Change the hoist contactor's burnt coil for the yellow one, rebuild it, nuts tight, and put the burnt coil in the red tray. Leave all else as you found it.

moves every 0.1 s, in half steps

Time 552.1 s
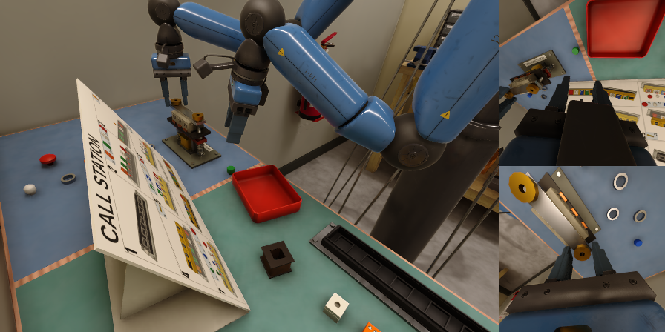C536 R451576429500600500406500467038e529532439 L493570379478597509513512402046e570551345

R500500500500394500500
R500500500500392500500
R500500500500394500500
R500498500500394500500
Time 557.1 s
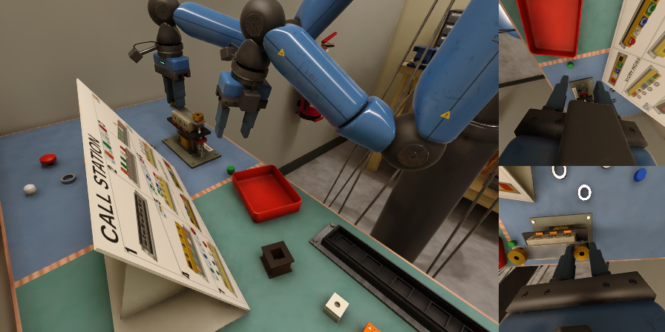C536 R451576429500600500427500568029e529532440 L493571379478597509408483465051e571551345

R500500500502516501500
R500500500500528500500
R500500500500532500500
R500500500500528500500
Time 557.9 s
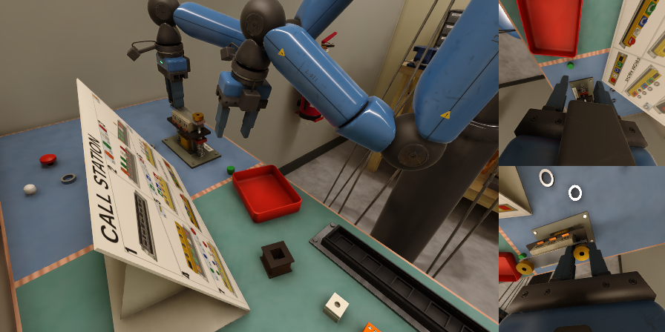C536 R451576429500600500446500584029e529532440 L493571379478597509408483465051e571551345

R500498500500528500500
R500498500500530500500
R500500500500528500500
R500500500500520500500
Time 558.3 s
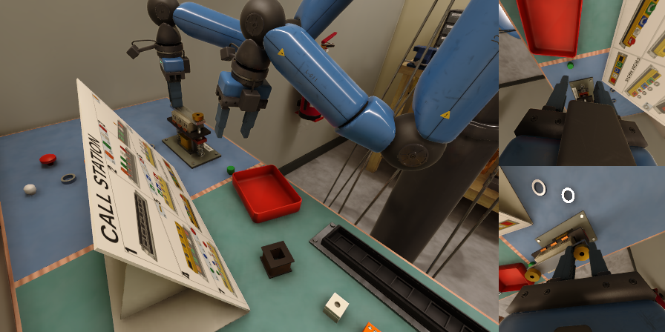C536 R451576429500600500463500593029e529532440 L493571379478597509408483465051e571551345

hold
hold
R502500501500502500516
hold
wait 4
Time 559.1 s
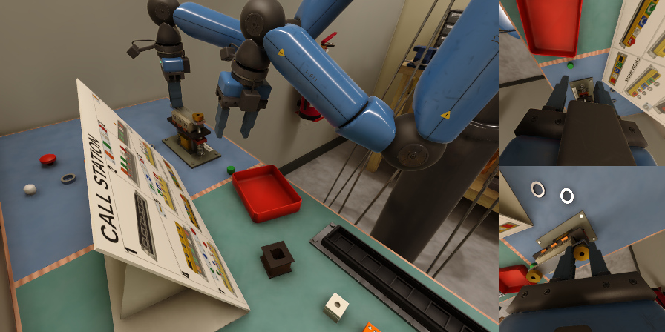C536 R451576429500600500464500593029e529532440 L493571379478597509408483465051e571551345

hold
R500498500
L499498502
R500490500 L491498511501496498500
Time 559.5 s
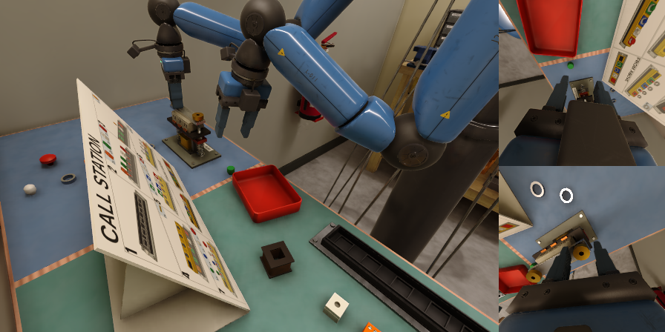C536 R451576429500600500465500594045e529532440 L493570379478597509408483465051e570551345

R499482502500500500515 L481500524501490494500
R494476518 L462500545502482489500
R485476540 L445500565502474485500
R476486572 L439500575499470483500
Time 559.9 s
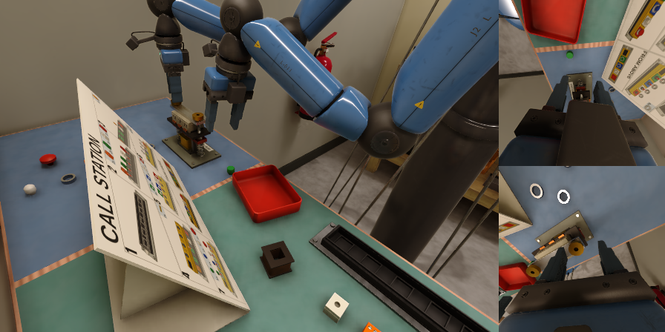C536 R450571433500600500465500594060e527531441 L485571388484598508412490453051e558548352

R469496595500500500500 L438500577495468481500
R465498605 L441500572493468480500
R465498605 L450500561494470483500
R466498603 L467506541497478489500
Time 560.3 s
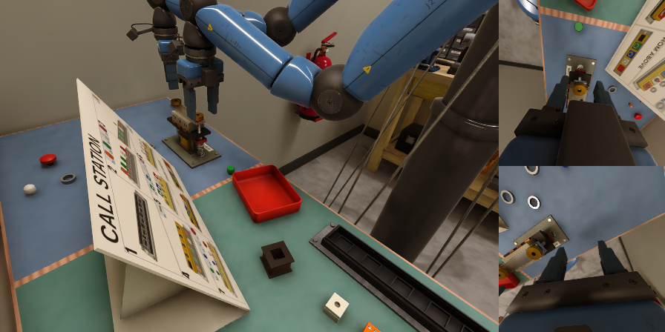C536 R443571455500600500465501594060e521526451 L473571404498600501425499434051e539537365

R470498594 L482512522498486496500
R478498568 L495516509500492500500
R487496541 L500518500502496501460
R495498520 L501516498502500501460
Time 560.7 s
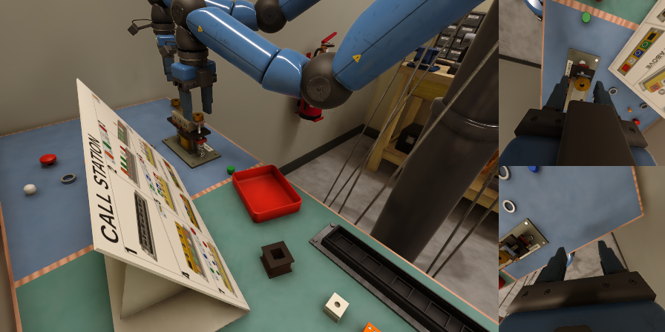C536 R438571471500600500465500594060e516519459 L470575407500600500430500428051e537535367

L501508498500500500460
L500504500
L500500500500500500460
L500498500500500500471
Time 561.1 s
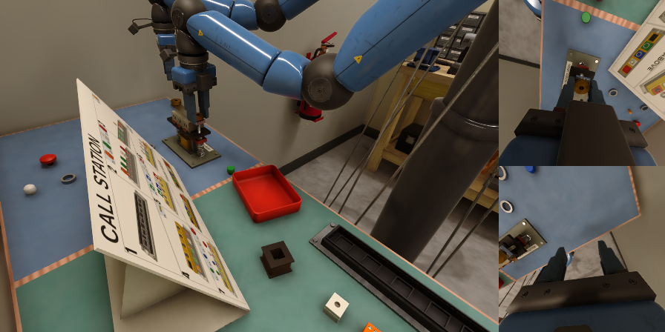C536 R437571472500600500465500594060e516519459 L470576407500600500430500428029e537535367

hold
hold
hold
L500498500502522501500
L500498500502546501500
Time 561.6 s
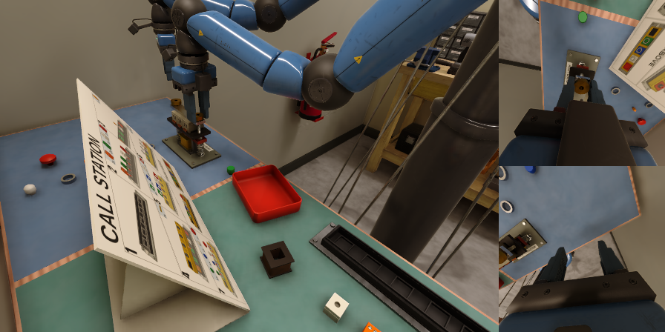C536 R437571472500600500465500594060e516519459 L470576407500600500423500437029e537535367

L500498500500570500500
L500498500500592500500
L500498500500602500500
L500498500500604500500
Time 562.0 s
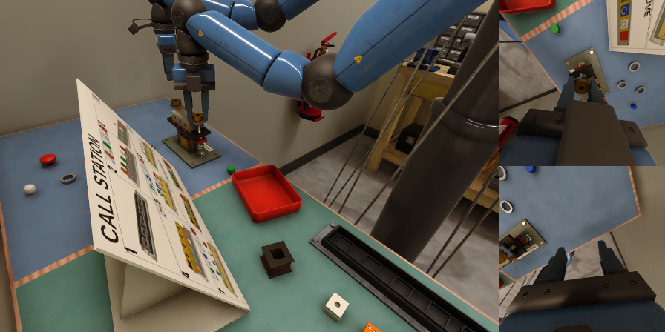C536 R437571472500600500465500594060e516519459 L470576407500600500400500500029e537535367

L500498500500604500500
L500498500500604500500
L500498500502604501500
L502498501502604501500
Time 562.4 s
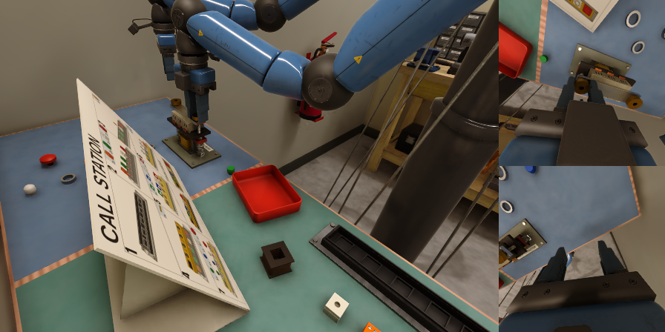C536 R437571472500600500465500594060e516519459 L470576407500600500430500571029e537535367

L502498501500604500500
L502498501500604500500
L502498501500604500500
L500498500500604500500
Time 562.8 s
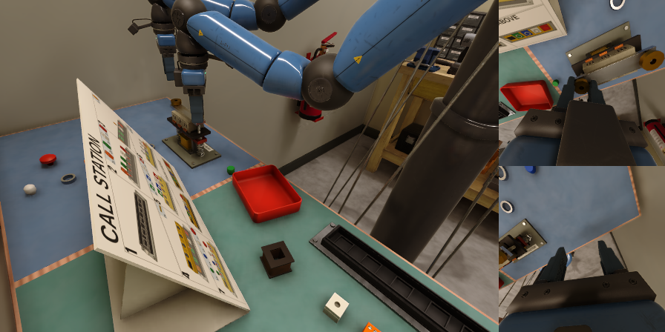C536 R437571472500600500465500594060e516519459 L470576407500600500501500600029e537535367

L500498500500602500500
L500498500500600500500
L500498500500588500500
L502498501500576500500
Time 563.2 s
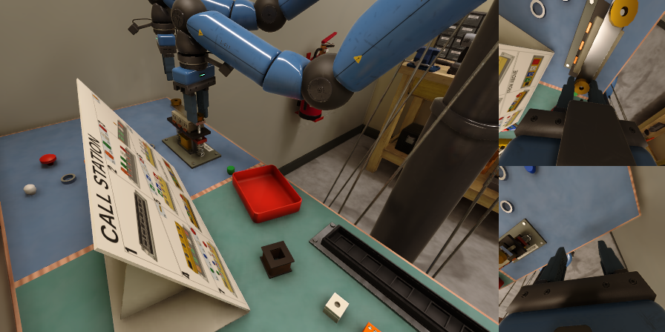C536 R437571472500600500465500594060e516519459 L470576407500600500564500577029e537535367

L503500499500570500500
L503500499500562500500
L501500498500546500500
L500500500500530500500
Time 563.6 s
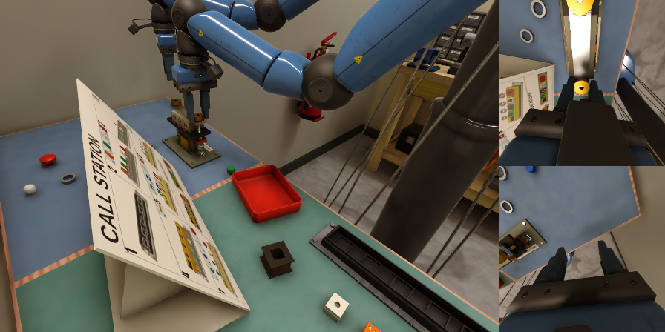C536 R437571472500600500465500594060e516519459 L470576407500600500588500547029e537535367

L500500500500516500500
hold
hold
L500500500500516500500
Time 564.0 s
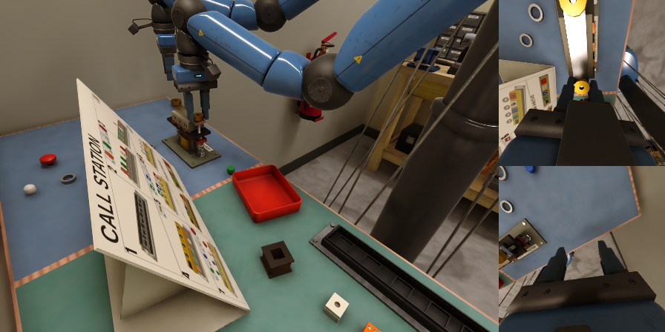C536 R437571472500600500465500594060e516519459 L470576407500600500591500542029e537535367

L500500500500534500500
L500500500500538500500
L500500500500534500500
L500500500500522500500
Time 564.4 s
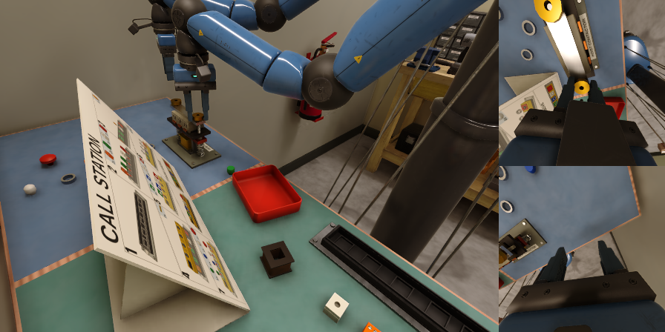C536 R437571472500600500465500594060e516519459 L470576407500600500598500519029e537535367

hold
hold
L500492500
L501484498500502500539
L506472490502496501500
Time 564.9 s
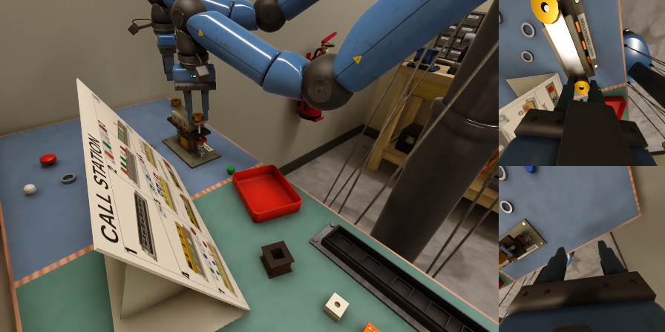C536 R437571472500600500465500594060e516519459 L470576407500600500599500517029e537536367

L512462479501490503500
L523464458503478507500
L534478443507470511500
L538496436509466512500
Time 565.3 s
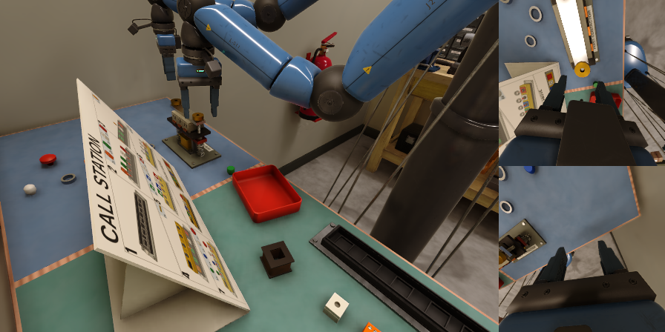C536 R437571472500600500465500594060e516519459 L474571399495600503595504532064e543540361

L533502436507464511500
L530508438505462508500
L530510441507462504500
R499500502 L533512441505462503500
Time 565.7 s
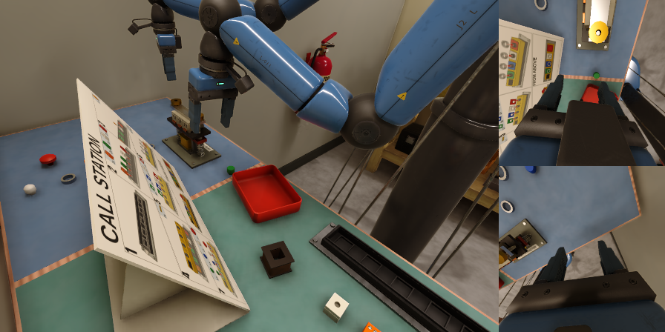C536 R437571472500600500465500594060e516519459 L481572385487599506582507557068e555547352

L537514438503464502500
L539516435503464499500
L537516434504462498500
L536516435504462498500
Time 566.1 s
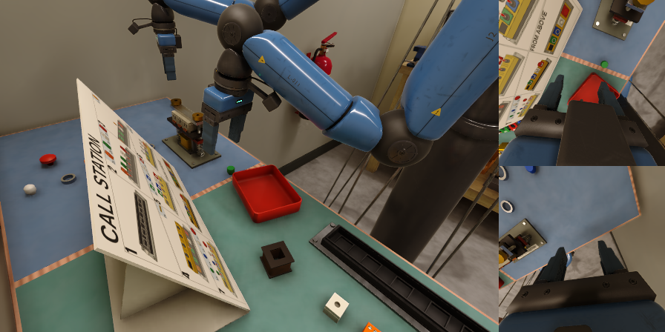C536 R438571472500600500465500594060e516519459 L489575371485599505562505578068e566551345

L536518435502462497500
L536518435500462496500
L536516435500462496500
L537514438500464496500
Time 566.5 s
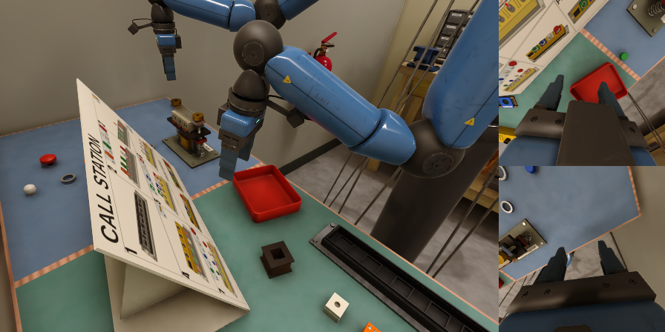C536 R437571472500600500465500594060e516519459 L497579357486599503537502593068e577552341

L537516438501464494500
L538516436501462494500
L538516436500462493500
L537516438501464491500
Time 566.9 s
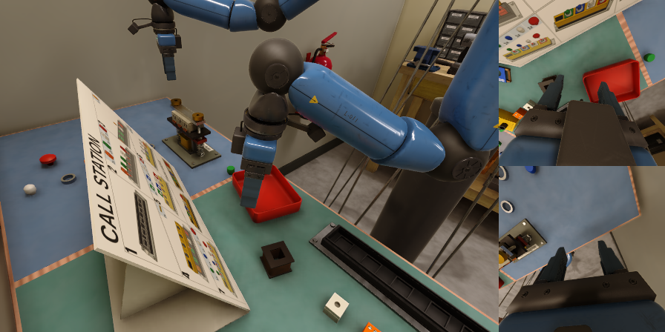C536 R437571472500600500465500594060e516519459 L505582343490600501509500600068e585552340

L537516438501464491500
L537516438501464491500
L537516438501464491500
L534520443500466493500
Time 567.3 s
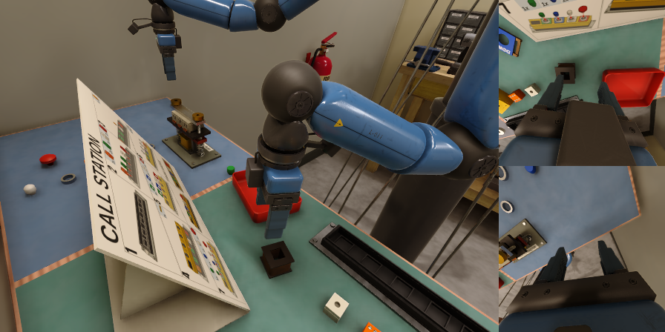C536 R437571472500600500465500594060e516519459 L513586329497600501481499598068e590552341

L528526454500472493500
L517530471500484496500
L507530488498492499500
L502522497
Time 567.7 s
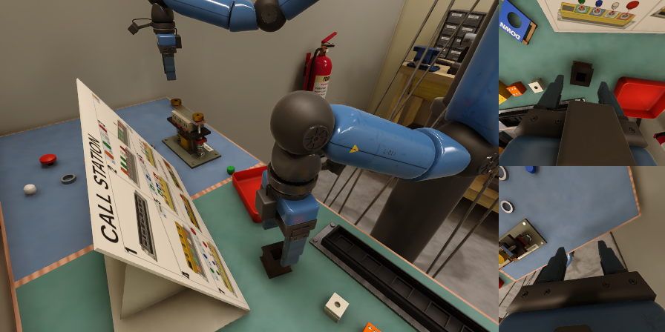C536 R437571472500600500465500594060e516519459 L517592322500600500467500594068e592552342

L500512500
L500504500
hold
hold
L502506501
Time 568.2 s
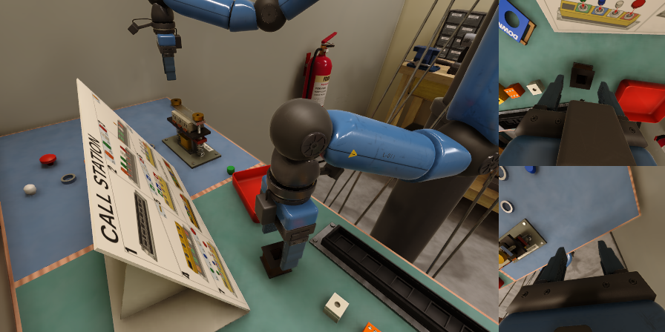C536 R437571472500600500465500594060e516519459 L517594322500600500467500594068e592552342

L502516501
L500530500
L501540498
L501538498
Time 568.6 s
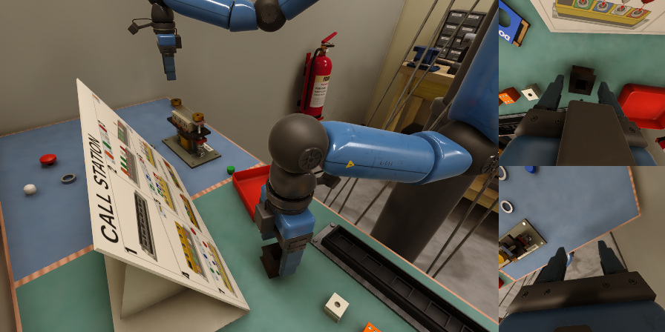C536 R437571472500600500465500594060e516519459 L517600322500600500467500594068e593552343

L500530500502500501460
L500520500502498501460
L502510501500498500460
L500502500
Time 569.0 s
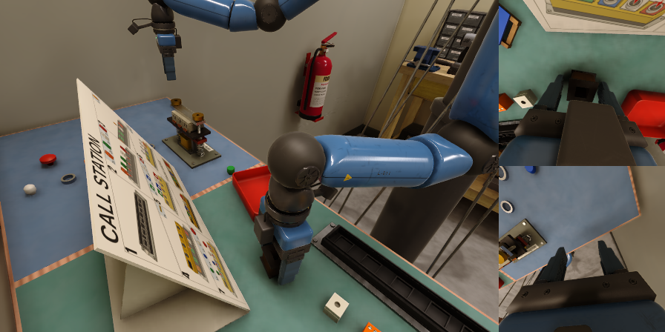C536 R437571472500600500465500594060e516519459 L517605322500600501466499594068e594552343

hold
L500498500500500500460
L502502501500500500460
L500502500500500500490
